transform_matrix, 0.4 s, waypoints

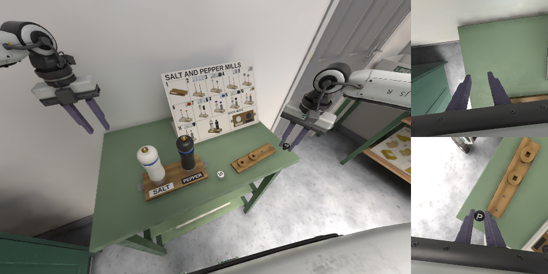R 416 -393 65, 1 0 -100, 82 57 0, 23. L 580 280 141, 0 0 -100, 21 -98 0, 40. Base. Camera 148 -17 469, 68 -14 -72, -21 -98 0
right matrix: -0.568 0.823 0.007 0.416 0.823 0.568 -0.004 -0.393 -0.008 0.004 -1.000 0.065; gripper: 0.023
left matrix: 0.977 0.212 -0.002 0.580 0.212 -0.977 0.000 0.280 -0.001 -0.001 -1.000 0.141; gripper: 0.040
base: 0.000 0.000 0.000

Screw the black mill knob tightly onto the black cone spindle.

right matrix: -0.872 0.489 -0.002 0.422 0.489 0.872 0.000 -0.275 0.002 -0.002 -1.000 0.144; gripper: 0.017
left matrix: 0.977 0.211 0.000 0.580 0.211 -0.977 -0.002 0.280 -0.001 0.002 -1.000 0.141
